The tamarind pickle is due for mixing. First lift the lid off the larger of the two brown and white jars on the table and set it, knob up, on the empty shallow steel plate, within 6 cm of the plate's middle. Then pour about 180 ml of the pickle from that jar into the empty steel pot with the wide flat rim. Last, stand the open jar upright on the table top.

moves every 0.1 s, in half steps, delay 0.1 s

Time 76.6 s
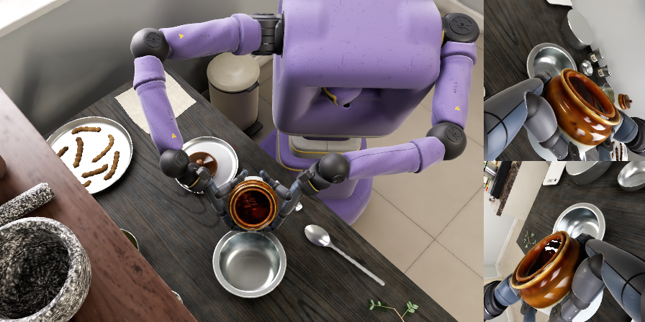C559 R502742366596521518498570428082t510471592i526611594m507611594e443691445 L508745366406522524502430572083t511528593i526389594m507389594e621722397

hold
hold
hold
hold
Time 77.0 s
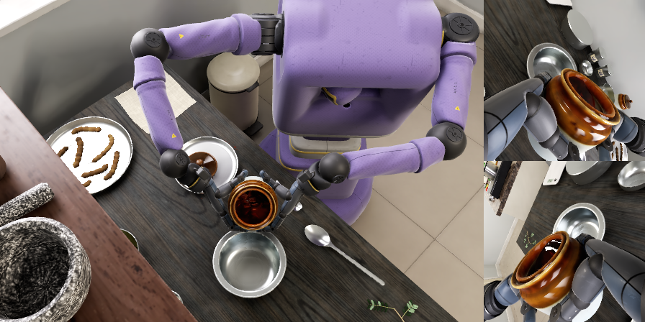C559 R502742366596521518498570428082t510471592i526611594m507611594e443691445 L508745365406522524502430572083t511528593i526389594m507389594e621722397

hold
hold
hold
hold
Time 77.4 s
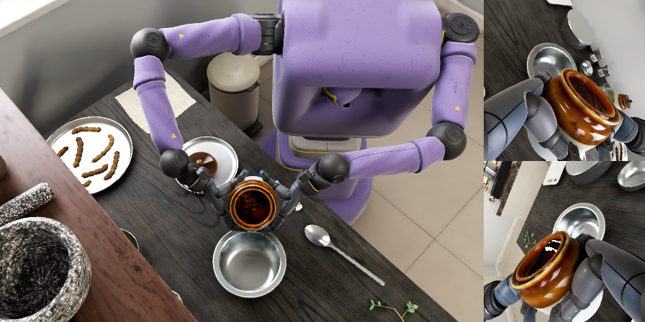C559 R502742366596521518498570428082t510471592i526611594m507611594e443691445 L508745365406522524502430572083t511528593i526389594m507389594e621722397

hold
hold
hold
hold
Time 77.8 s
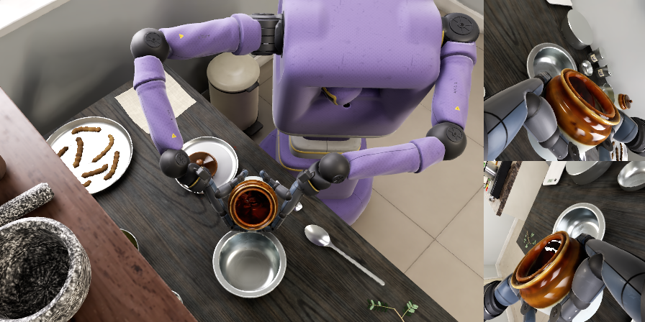C559 R502742366596521518498570428082t510471592i526611594m507611594e443691445 L508745365406522524502430572083t511528593i526389594m507389594e621722397

hold
hold
hold
hold
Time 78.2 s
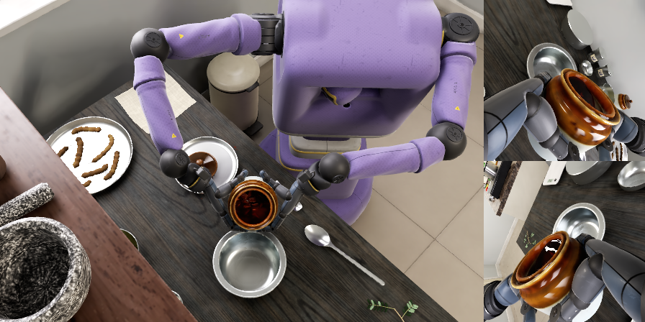C559 R502742366596521518498570428082t510471592i526611594m507611594e443691445 L508745365406522524502430572083t511528593i526389594m507389594e621722397

hold
hold
hold
hold
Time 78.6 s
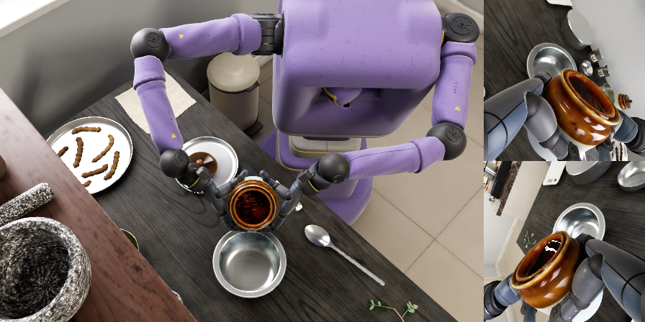C559 R502742366596521518498570428082t510471592i526611594m507611594e443691445 L508745365406522524502430572083t511528593i526389594m507389594e621722397

hold
hold
hold
hold
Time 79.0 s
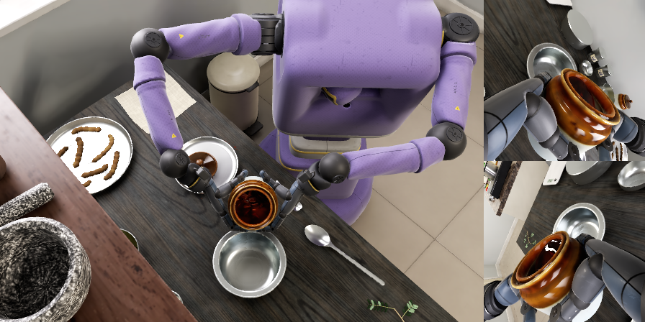C559 R502742366596521518498570428082t510471592i526611594m507611594e443691445 L508745365406522524502430572083t511528593i526389594m507389594e621722397

hold
hold
hold
hold
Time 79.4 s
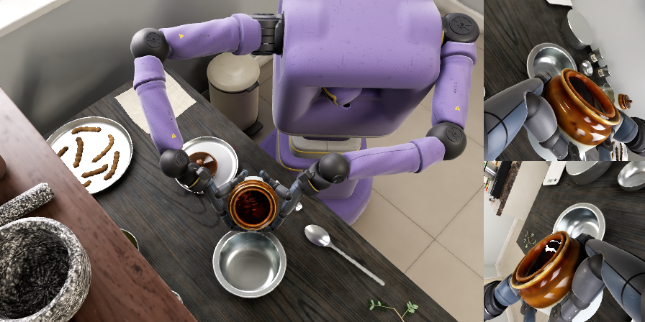C559 R502742366596521518498570428082t510471592i526611594m507611594e443691445 L508745366406522524502430572083t511528593i526389594m507389594e621722397

hold
hold
hold
hold
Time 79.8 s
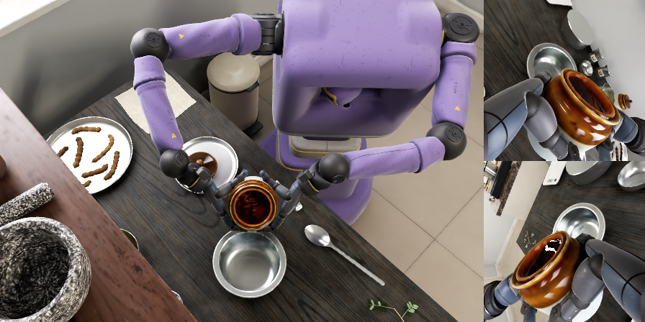C559 R502742366596521518498570428082t510471592i526611594m507611594e443691445 L508745365406522524502430572083t511528593i526389594m507389594e621722397

hold
hold
hold
hold
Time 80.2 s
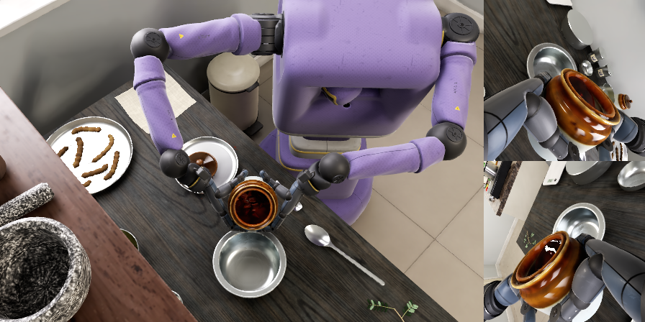C559 R502742366596521518498570428082t510471592i526611594m507611594e443691445 L508745365406522524502430572083t511528593i526389594m507389594e621722397

hold
hold
R522490505504500502500 L486486513503500499500
R522490505506500501500 L486486513504500500500
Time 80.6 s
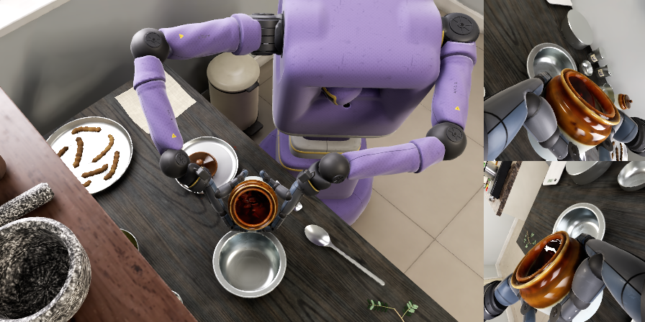C559 R502742366596521518498570428082t510471592i526611594m507611594e443691445 L508745365406522524502430572083t511528593i526389594m507389594e621722397

R520488504506498501500 L485486512506502501500
R520488504506498501500 L485486512507502499500e478484504
R520488504508500502500 L485486512507502499500e478478502
R520488504508500502500 L486486513505502498500e478482502
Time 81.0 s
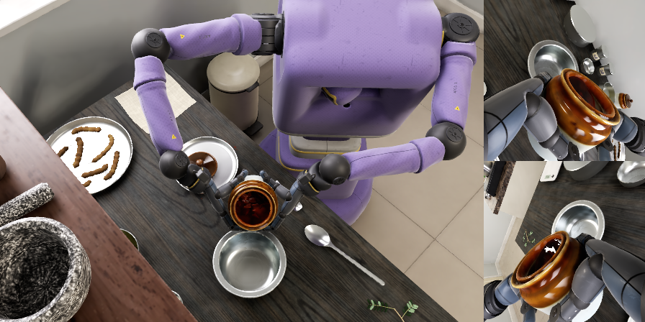C559 R502742367596520519498573432082t511471592i526611594m507612594e443691444 L508745366406521525502427568083t511528593i526389594m507389594e621721397

R520488504506498501500 L486486513505500498500e478490504
R520488504506498501500 L485486512504500500500e477494506
R520488504505500503500 L485486512506502501500
R522490505505500503500 L486486513504502500500
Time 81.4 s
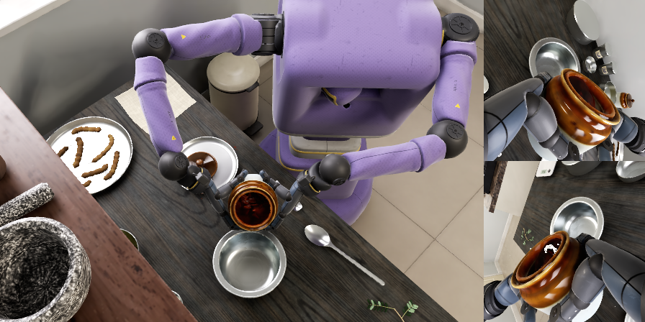C559 R502742367596519520499577436082t511471592i526612594m507612594e444689443 L508745366406520526502423564083t511528593i526389594m507389594e620719396

R522488505 L486486513504502500500
R520488504504500500500 L485486512504502500500
R520488504506500501500 L485486512505500498500
R520488504
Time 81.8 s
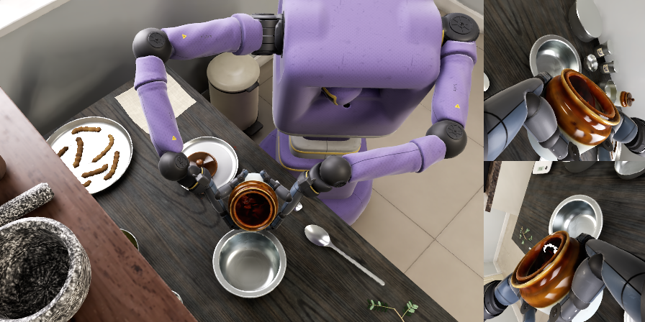C559 R502742367596518520498579439082t511471592i526612594m507612594e445689442 L508745366406518527502421561083t511527593i526388594m507388594e620720396

R520486504504498502500 L485486510503502499500
R520488504504498502500 L485486510504502500500
R520488504504498502500
R520488504504500502500 L486486513503500499500e480488503
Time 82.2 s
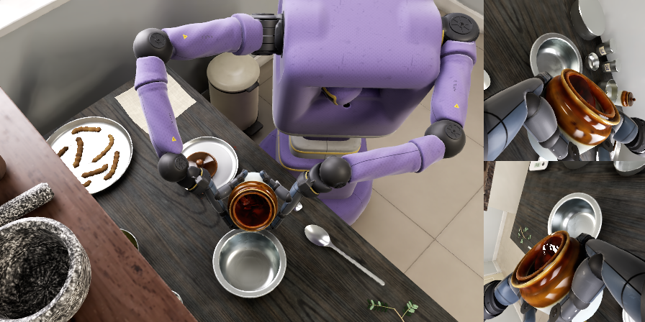C559 R502742367596517521498581442082t511471592i526612594m507612594e445688441 L508744366406518528502419558083t511527593i526388594m507388594e620720397

R520488504502500501500 Le480486503
hold
hold
hold
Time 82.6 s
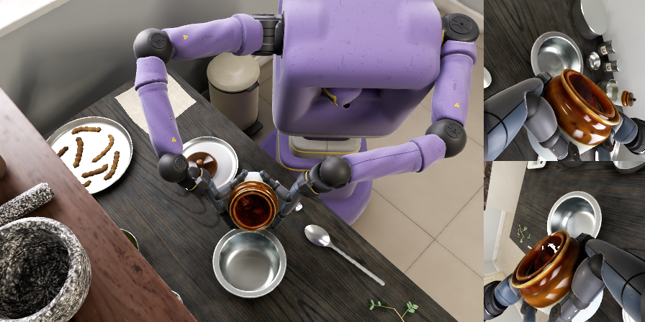C559 R502741367596517522498582443082t511471592i526612594m507612594e445688441 L508744366406518528501418557083t511527593i526388594m507388594e620719396

hold
hold
hold
hold
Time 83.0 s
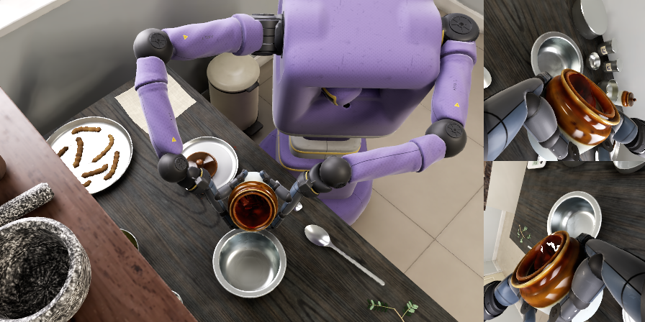C559 R502741367596517522498582443082t511471592i526612594m507612594e445688441 L508744366406518528501418557083t511527593i526388594m507388594e620718396

hold
hold
hold
hold
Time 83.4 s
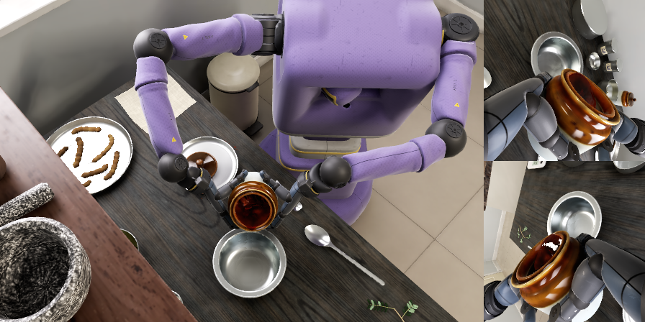C559 R502741367596517522498582443082t511471592i526612594m507612594e445688441 L508744366406518528501418557083t511527593i526388594m507388594e620718396

hold
hold
hold
hold
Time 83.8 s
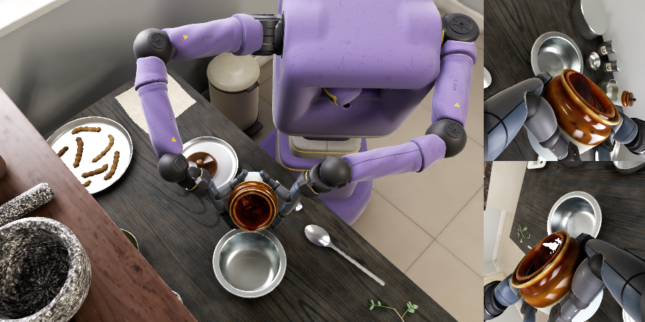C559 R502741367596517522498582443082t511471592i526612594m507612594e445688441 L508744366406518528501418557083t511527593i526388594m507388594e620718396

hold
hold
hold
hold
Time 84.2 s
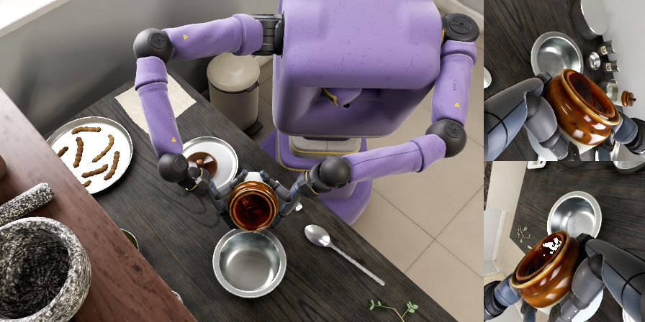C559 R502741367596517522498582443082t511471592i526612594m507612594e445688441 L508744366406518528501418557083t511527593i526388594m507388594e620718396

hold
hold
hold
hold
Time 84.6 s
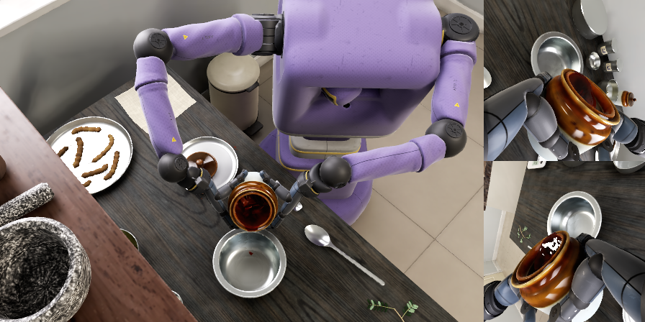C559 R502741367596517522498582443082t511471592i526612594m507612594e445688441 L508744366406518528501418557083t511527593i526388594m507388594e620718396

hold
hold
hold
hold
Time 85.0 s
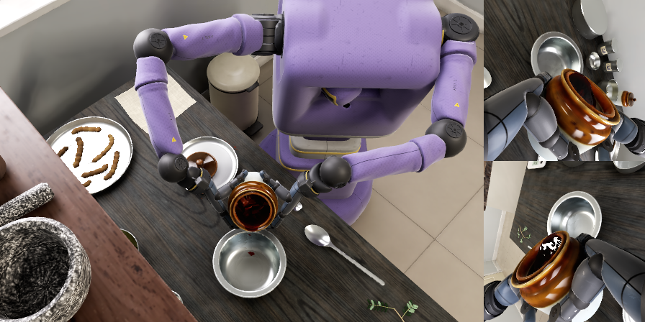C559 R502741367596517522498582443082t511471592i526612594m507612594e445688441 L508744366406518528501418557083t511527593i526388594m507388594e620718396

hold
hold
hold
hold
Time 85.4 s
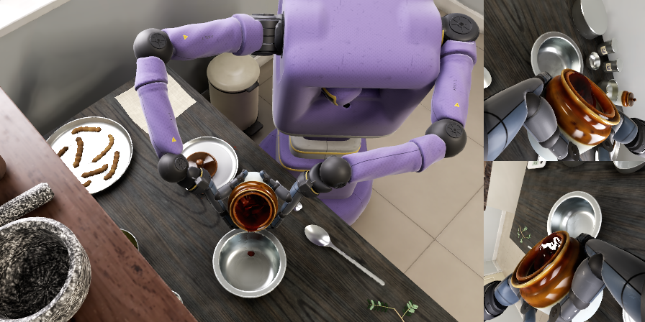C559 R502741367596517522498582443082t511471592i526612594m507612594e445688441 L508744366406518528501418557083t511527593i526388594m507388594e620718396

hold
hold
hold
hold
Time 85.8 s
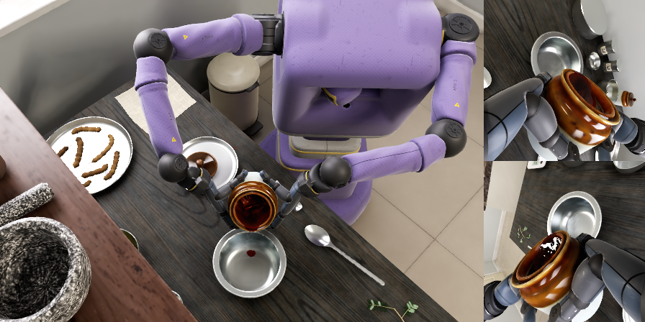C559 R502741367596517522498582443082t511471592i526612594m507612594e445688441 L508744366406518528501418557083t511527593i526388594m507388594e620718396

hold
hold
hold
hold
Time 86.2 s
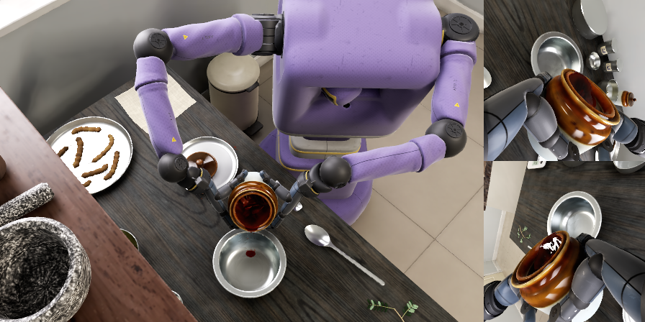C559 R502741367596517522498582443082t511471592i526612594m507612594e445688441 L508744366406518528501418557083t511527593i526388594m507388594e620718396

hold
hold
hold
hold
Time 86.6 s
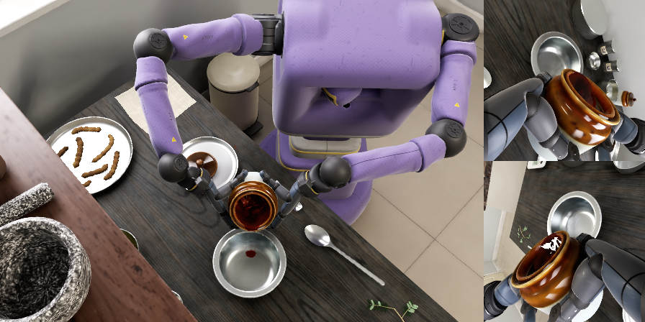C559 R502741367596517522498582443082t511471592i526612594m507612594e445688441 L508744366406518528501418557083t511527593i526388594m507388594e620718396

hold
hold
hold
hold
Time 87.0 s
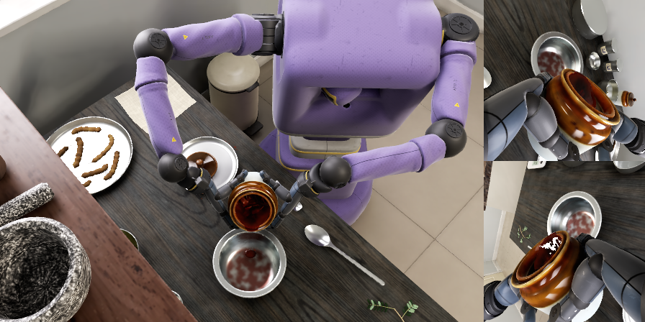C559 R502741367596517522498582443082t511471592i526612594m507612594e445688441 L508744366406518528501418557083t511527593i526388594m507388594e620718396

hold
hold
hold
hold
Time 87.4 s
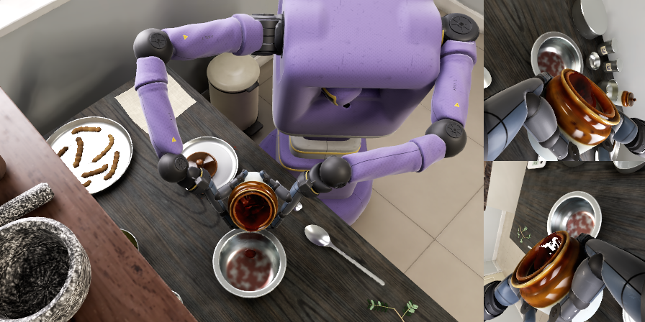C559 R502741367596517522498582443082t511471592i526612594m507612594e445688441 L508744366406518528501418557083t511527593i526388594m507388594e620718396

hold
hold
hold
hold
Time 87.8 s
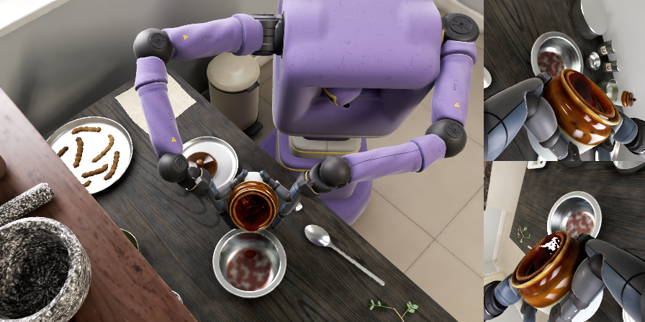C559 R502741367596517522498582443082t511471592i526612594m507612594e445688441 L508744366406518528501418557083t511527593i526388594m507388594e620718396

hold
hold
hold
hold
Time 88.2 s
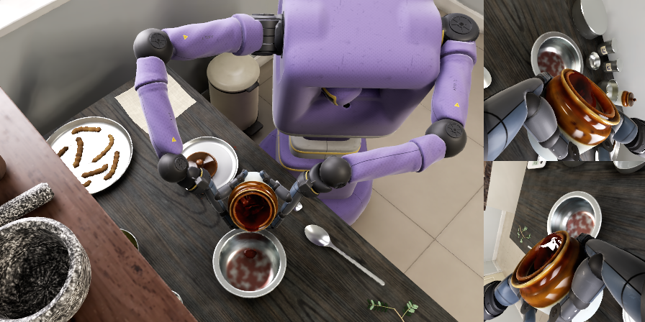C559 R502741367596517522498582443082t511471592i526612594m507612594e445688441 L508744366406518528501418557083t511527593i526388594m507388594e620718396

hold
hold
hold
hold
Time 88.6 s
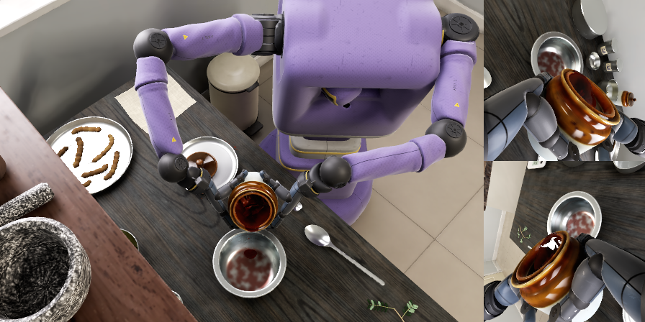C559 R502741367596517522498582443082t511471592i526612594m507612594e445688441 L508744366406518528501418557083t511527593i526388594m507388594e620718396

hold
hold
hold
hold
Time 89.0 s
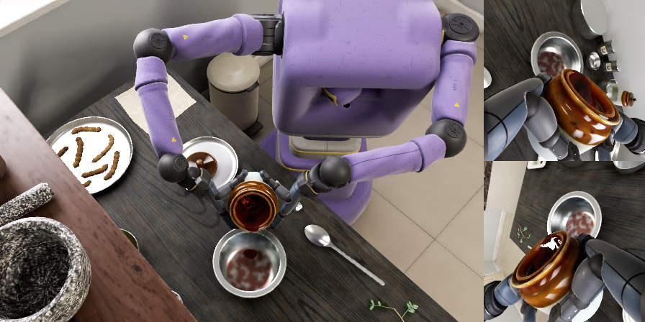C559 R502741367596517522498582443082t511471592i526612594m507612594e445688441 L508744366406518528501418557083t511527593i526388594m507388594e620718396

hold
hold
hold
hold
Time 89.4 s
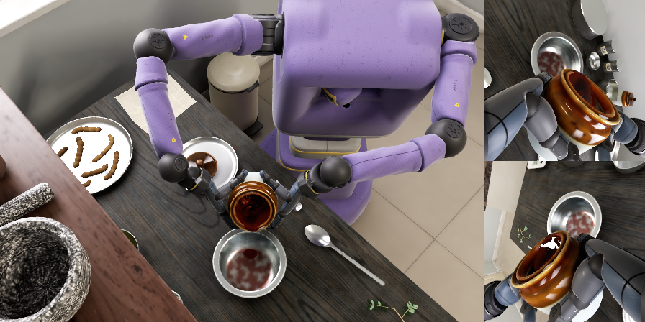C559 R502741367596517522498582443082t511471592i526612594m507612594e445688441 L508744366406518528501418557083t511527593i526388594m507388594e620718396

hold
hold
hold
hold
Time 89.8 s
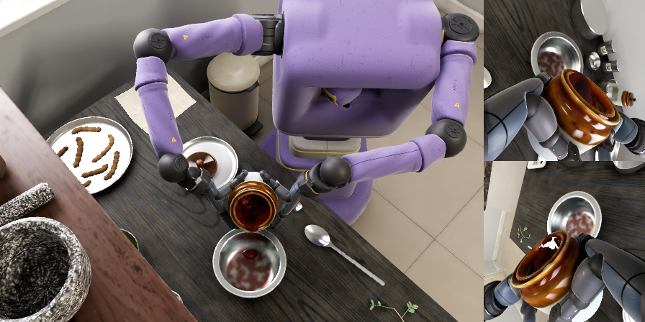C559 R502741367596517522498582443082t511471592i526612594m507612594e445688441 L508744366406518528501418557083t511527593i526388594m507388594e620718396

hold
hold
hold
hold
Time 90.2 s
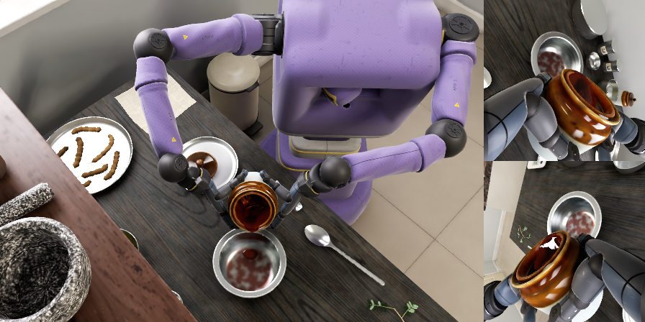C559 R502741367596517522498582443082t511471592i526612594m507612594e445688441 L508744366406518528501418557083t511527593i526388594m507388594e620718396

hold
hold
hold
hold
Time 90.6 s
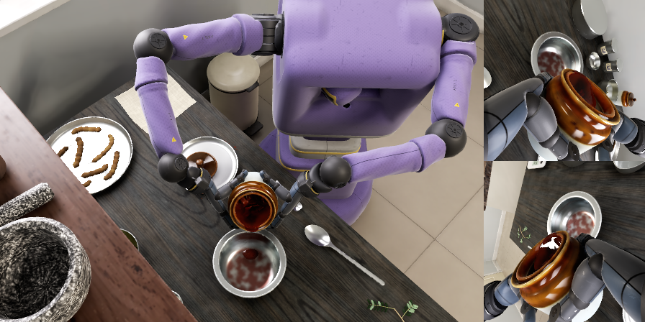C559 R502741367596517522498582443082t511471592i526612594m507612594e445688441 L508744366406518528501418557083t511527593i526388594m507388594e620718396

hold
hold
hold
hold
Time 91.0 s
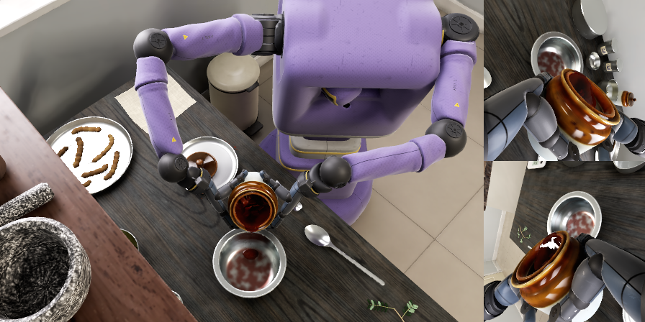C559 R502741367596517522498582443082t511471592i526612594m507612594e445688441 L508744366406518528501418557083t511527593i526388594m507388594e620718396

hold
hold
hold
hold
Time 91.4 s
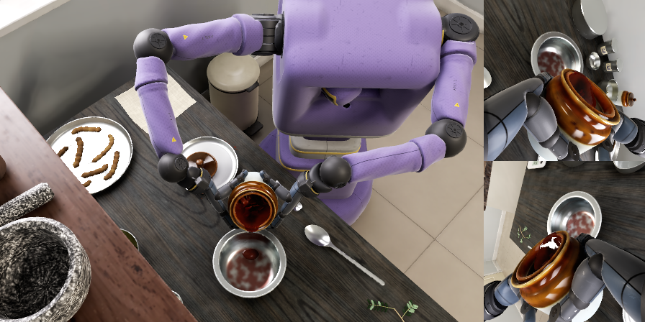C559 R502741367596517522498582443082t511471592i526612594m507612594e445688441 L508744366406518528501418557083t511527593i526388594m507388594e620718396

hold
hold
hold
hold
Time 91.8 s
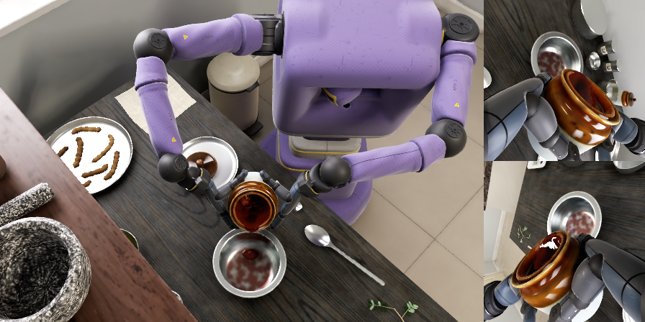C559 R502741367596517522498582443082t511471592i526612594m507612594e445688441 L508744366406518528501418557083t511527593i526388594m507388594e620718396

hold
hold
hold
hold
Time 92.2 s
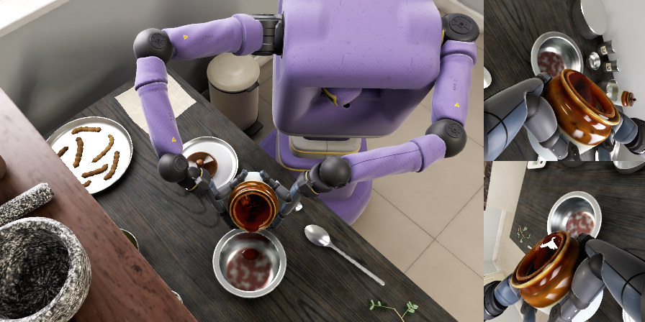C559 R502741367596517522498582443082t511471592i526612594m507612594e445688441 L508744366406518528501418557083t511527593i526388594m507388594e620718396

hold
hold
hold
hold
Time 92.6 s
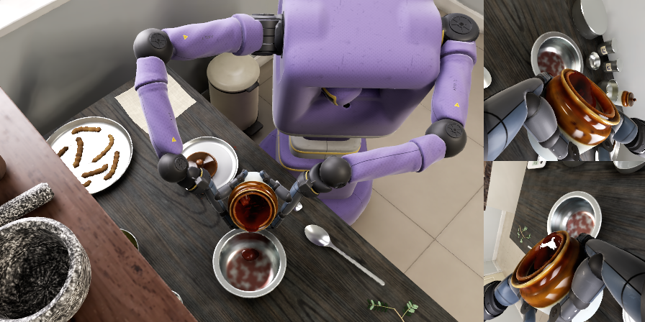C559 R502741367596517522498582443082t511471592i526612594m507612594e445688441 L508744366406518528501418557083t511527593i526388594m507388594e620718396

hold
hold
hold
hold
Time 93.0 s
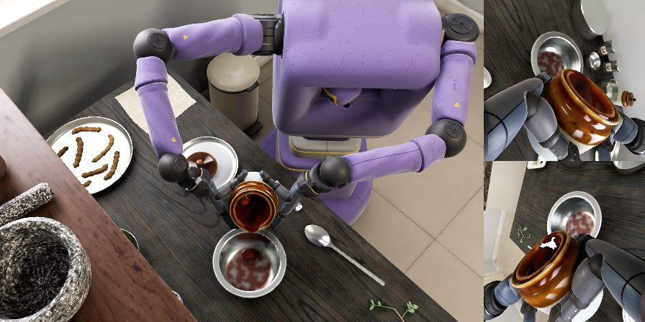C559 R502741367596517522498582443082t511471592i526612594m507612594e445688441 L508744366406518528501418557083t511527593i526388594m507388594e620718396

hold
hold
hold
hold
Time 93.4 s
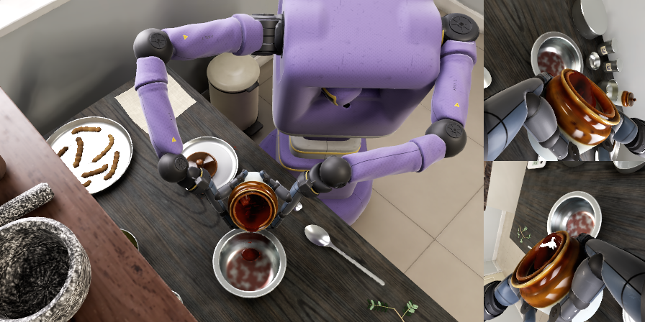C559 R502741367596517522498582443082t511471592i526612594m507612594e445688441 L508744366406518528501418557083t511527593i526388594m507388594e620718396

hold
hold
hold
hold
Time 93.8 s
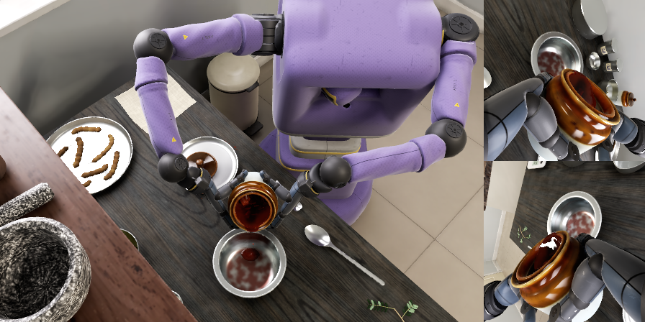C559 R502741367596517522498582443082t511471592i526612594m507612594e445688441 L508744366406518528501418557083t511527593i526388594m507388594e620718396

hold
hold
hold
hold
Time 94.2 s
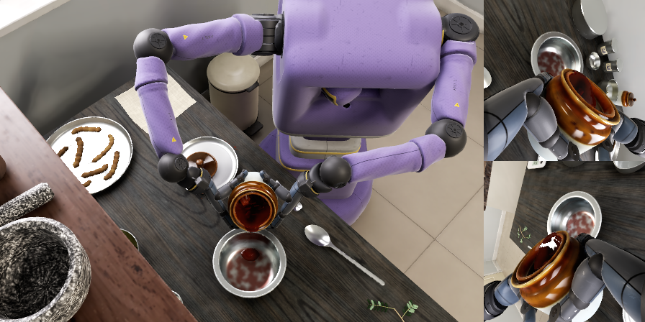C559 R502741367596517522498582443082t511471592i526612594m507612594e445688441 L508744366406518528501418557083t511527593i526388594m507388594e620718396

hold
hold
hold
hold
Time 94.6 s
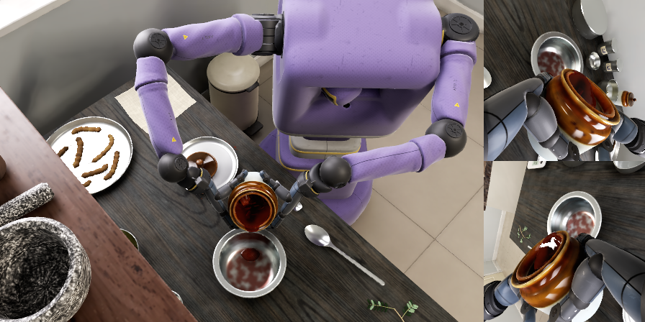C559 R502741367596517522498582443082t511471592i526612594m507612594e445688441 L508744366406518528501418557083t511527593i526388594m507388594e620718396

hold
hold
hold
hold
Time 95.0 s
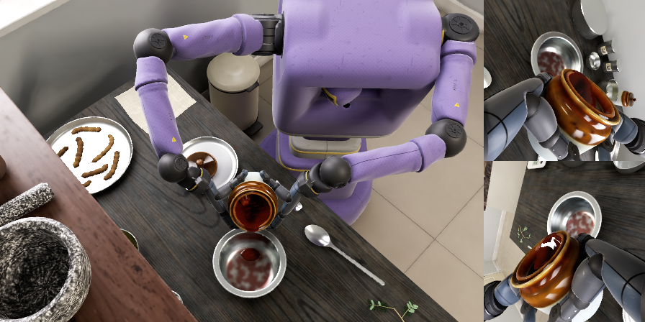C559 R502741367596517522498582443082t511471592i526612594m507612594e445688441 L508744366406518528501418557083t511527593i526388594m507388594e620718396

hold
hold
hold
hold
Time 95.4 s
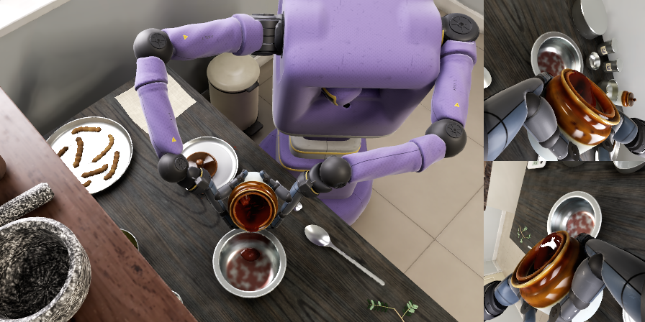C559 R502741367596517522498582443082t511471592i526612594m507612594e445688441 L508744366406518528501418557083t511527593i526388594m507388594e620718396

hold
hold
hold
hold
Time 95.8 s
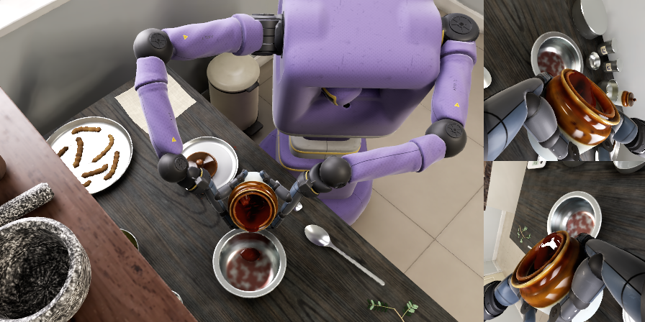C559 R502741367596517522498582443082t511471592i526612594m507612594e445688441 L508744366406518528501418557083t511527593i526388594m507388594e620718396

R521488502501498503500 L485488510500502500500
R521488502504498502500 L485486510503502499500
R520488504506500501500 L485486512504502500500
R520486504506500501500 L485486512506502501500
